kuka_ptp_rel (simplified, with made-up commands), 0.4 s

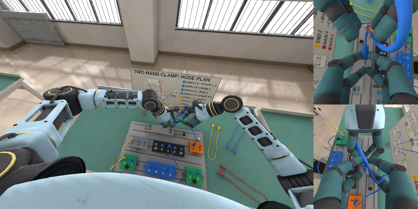R joints 25 43 -35 114 86 -76 39, 406 -70 288, -5 71 -70, 100 8 0, 14, tips 19 -15 131, 19 15 131, -19 15 131, -19 -15 131. L joints 67 37 -91 111 74 -54 78, 401 -17 232, 4 -50 -87, -100 -8 0, 6, tips 19 10 131, 19 -12 131, -19 -4 130, -19 6 130. Torso joints 887. Base. Camera 126 13 766, 58 11 -81, 18 -98 0

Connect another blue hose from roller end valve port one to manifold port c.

R: PTP_REL {A1 -0.64, A2 -1.84, A3 -2.07, A4 -0.99, A5 -2.68, A6 1.68, A7 0.35}
R: GRIP(14.3)
L: GRIP(0.0)
